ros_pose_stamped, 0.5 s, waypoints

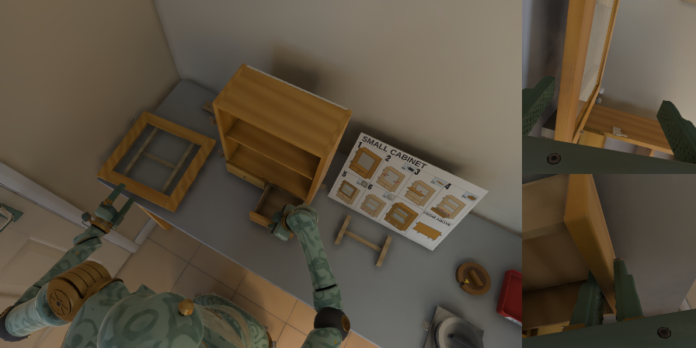R 493 -10 77, -4 45 -89, -100 -7 1, 12. L 320 514 78, 99 9 -13, 13 1 99, 103. Base. Camera 207 -136 1181, 36 21 -91, 50 -86 -1
right_pose: {position: {x: 0.4933, y: -0.0100, z: 0.0773}, orientation: {x: -0.709, y: 0.665, z: 0.175, w: 0.156}}
right_gripper: {position: 0.0117}
left_pose: {position: {x: 0.3205, y: 0.5141, z: 0.0782}, orientation: {x: 0.508, y: 0.554, z: 0.486, w: 0.445}}
left_gripper: {position: 0.1027}
base: {forward: 0.0000, left: 0.0000, turn_left: 0.000}

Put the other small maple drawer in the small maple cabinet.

right_pose: {position: {x: 0.5519, y: -0.0041, z: 0.0761}, orientation: {x: -0.692, y: 0.683, z: 0.167, w: 0.163}}
right_gripper: {position: 0.0000}
left_pose: {position: {x: 0.3207, y: 0.5141, z: 0.0781}, orientation: {x: 0.508, y: 0.554, z: 0.486, w: 0.445}}
base: {forward: 0.0001, left: 0.0000, turn_left: 0.000}
